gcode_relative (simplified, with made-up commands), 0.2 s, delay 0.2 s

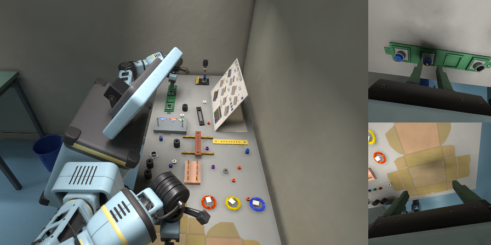R 340 -364 277, 0 0 -100, 0 -100 0, 110. L 247 732 67, -16 2 -99, -10 -100 -1, 34. Base. Camera 388 -695 983, -3 76 -65, 100 4 0

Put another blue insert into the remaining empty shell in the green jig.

T2 G91 G1 X23.5 Y-38.9 Z1.7 A-0.1 B-0.5 C0.0 S34.1
